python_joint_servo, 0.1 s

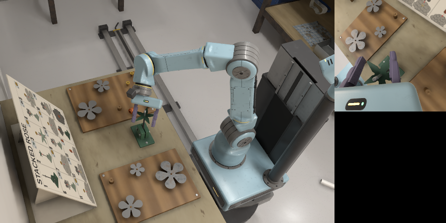R joints 3 8 -33 112 33 88 41, 476 -92 125, 45 63 -63, 80 -60 -2, 59. Torso joints 290. Camera 799 595 1166, -34 -51 -79, -90 42 11
arm.servo_j([0.058, 0.146, -0.577, 1.949, 0.571, 1.541, 0.715])
arm.gripper.move(0.059)
torso.move(0.290)

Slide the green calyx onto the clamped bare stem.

arm.servo_j([0.058, 0.146, -0.577, 1.949, 0.572, 1.540, 0.717])
arm.gripper.move(0.064)
